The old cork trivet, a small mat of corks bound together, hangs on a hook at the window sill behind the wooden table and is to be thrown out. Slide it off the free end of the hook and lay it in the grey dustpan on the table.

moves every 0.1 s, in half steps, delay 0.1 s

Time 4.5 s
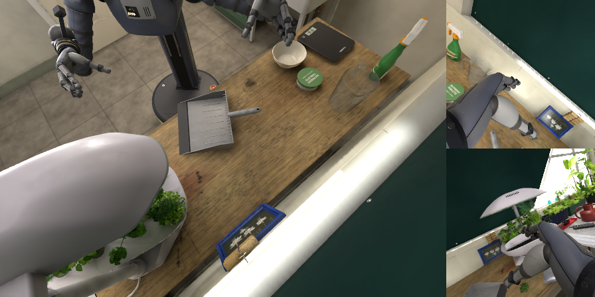C568 R394613357584534457470462412096t515488623i521606624m504606625r487607622l472604602e322671430 L525593366488538408401493510096t515512623i521394624m504394625r487393622l472396602e545633448

hold
L499500496499502496500
L498504487499508491500
L496510475497512484500
L495516465495516479500
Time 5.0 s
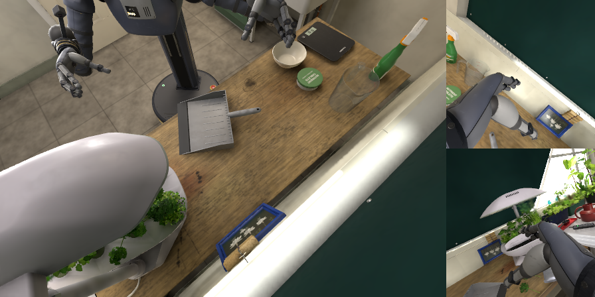C568 R394613357584534457470462412096t515488623i521606624m504606625r487607622l472604602e322671430 L524593364486538408401498514096t515512623i521394624m504394625r487393622l472396602e545634449

L497524454496518475500
L500532447495520471500
L498538438495520466500
L498542432495518466500e497508516
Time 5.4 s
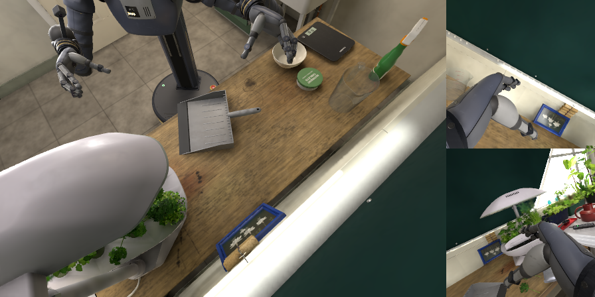C568 R394613357584534457470462412096t515488623i521606624m504606625r487607622l472604602e322671430 L523599353481538410406518528096t515512623i521394624m504394625r487393622l472396602e543640452

L497544425497516465500e506488506
L493544417497514465500e512472491
L491540412499512466500
L488534413503510467500
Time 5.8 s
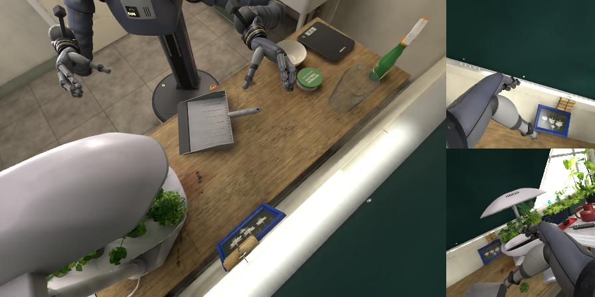C568 R394613357584534457470462412096t515488623i521606624m504606625r487607622l472604602e322671430 L522609336481542411418542538096t515512623i521394624m504394625r487393622l472396602e544639453

L486528419504508470500
L489520428502506475500e501464448
L492512438503504478500e484516443
L489512439505504479500e471542437
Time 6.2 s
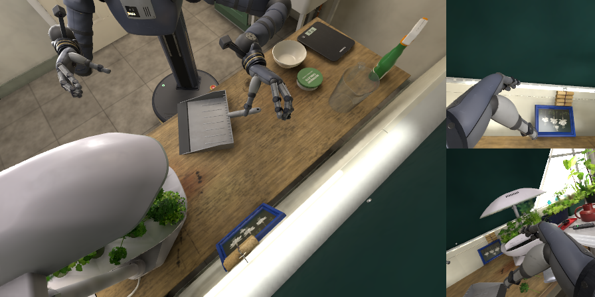C568 R394613357584534457470462413096t515488623i521606624m504606625r487607622l472604602e322671430 L520615320485548413431558544096t515512623i521394624m504394625r487393622l472396602e546627443

L483512426507504475500e461546425
L477512409511504470500
L471510401514504467500
L469508400514504465500
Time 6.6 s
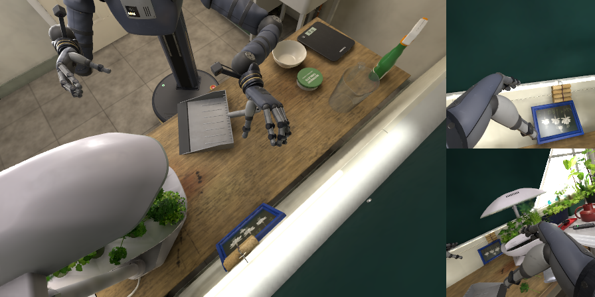C568 R395613357584534457470462413096t515488623i521606624m504606625r487607622l472604602e322671430 L516618302493556418446567550096t515512623i521394624m504394625r487393622l472396602e538636427

L472508403516504465500
L473506408518504466500
L477508409518502466500
L479510410519502469500
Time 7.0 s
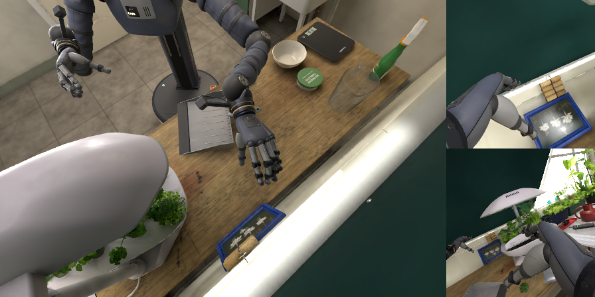C568 R394613357584534457470462413096t515488623i521606624m504606625r487607622l472604602e322671430 L510620282507567426466571561096t515512623i521394624m504394625r487393622l472396602e525635406

L482512413519502469500
L485514416519504471500e428448433
L489512435517502476500
L496508456512500485500
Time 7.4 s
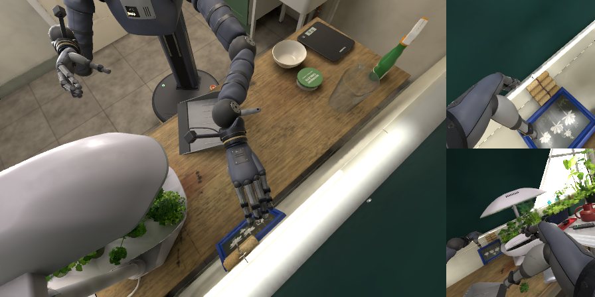C568 R394613356584534457470462412096t515488623i521606624m504606625r487607622l472604602e322671430 L507624263521574436484567572096t515512623i521394624m504394625r487393622l472396602e510626390

L499506478506500494500
hold
L500502500500500500500
hold
